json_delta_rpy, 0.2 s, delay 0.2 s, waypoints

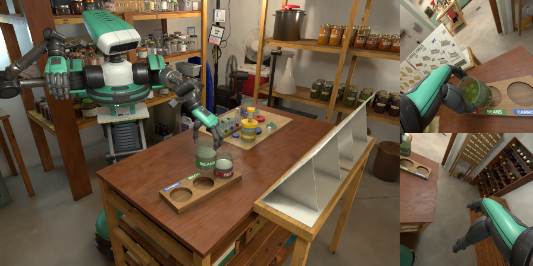R 376 -211 359, 0 0 -100, 100 0 0, 96, tips 15 -12 123, 21 106 124, 4 106 125, -13 107 122, -28 104 102. L 684 269 206, -1 0 -100, -75 -66 1, 70, tips 15 -4 125, 24 -89 125, 6 -90 125, -10 -43 56, -22 -42 51. Base. Camera 1502 -30 686, -85 28 -45, 32 95 0

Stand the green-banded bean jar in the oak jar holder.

{"right": {"position": {"x": -1.0, "y": 0.5, "z": 0.2}, "rotation": {"roll": 0.1, "pitch": -0.1, "yaw": 0.0}}, "left": {"position": {"x": 7.4, "y": -8.5, "z": -55.4}, "rotation": {"roll": -0.3, "pitch": -0.6, "yaw": -0.3}, "grip": 0.58, "thumb": {"thumb_x": 1.0, "thumb_y": -29.8, "thumb_z": -3.1}, "index": {"index_x": -1.9, "index_y": 16.8, "index_z": -0.8}, "middle": {"middle_x": -0.1, "middle_y": 14.3, "middle_z": -2.0}, "ring": {"ring_x": -0.1, "ring_y": 0.3, "ring_z": -0.1}, "little": {"little_x": 0.7, "little_y": 0.8, "little_z": -0.4}}, "base": {"forward": -0.2, "left": 0.1, "turn_left": 0.0}}
